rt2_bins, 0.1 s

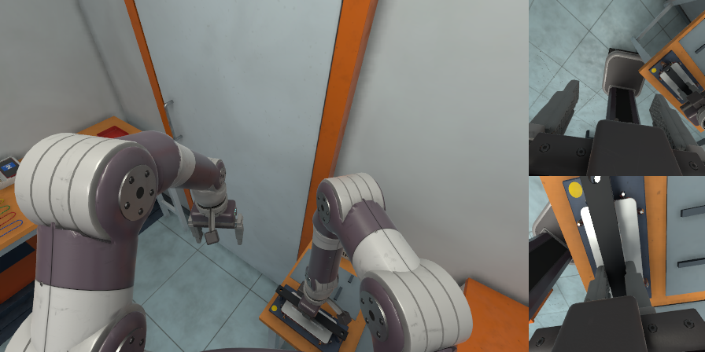R 311 -117 79, 0 0 -100, 84 -54 0, 23. L 391 138 326, 0 0 -100, 0 -100 0, 94. Base. Camera 25 4 902, 72 4 -69, 5 -100 0

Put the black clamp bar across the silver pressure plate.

0 128 128 126 128 128 128 218 128 128 128 128 128 128 0 128 128 128
